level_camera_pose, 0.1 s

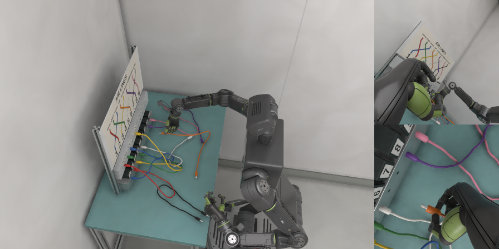R -156 1653 1297, -37 64 -68, 7 74 66, 2, tips 18 35 106, 18 57 108, 7 45 62, -10 43 56, -22 42 51. L 111 1497 827, 10 -9 99, 87 49 -4, 17, tips 17 -25 106, 17 -69 108, 6 -44 75, -10 -40 66, -21 -39 59. Base. Camera 1746, -1 77 64, 100 2 0
R461913574463564432507574566002t500500500i500500500m500500500r500500500l500500500 L528874457510491599587549496017t500500500i500500500m500500500r500500500l500500500 B500500500

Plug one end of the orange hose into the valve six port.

R452920572453561436510575565000t503524484i506476481 Ll500500499
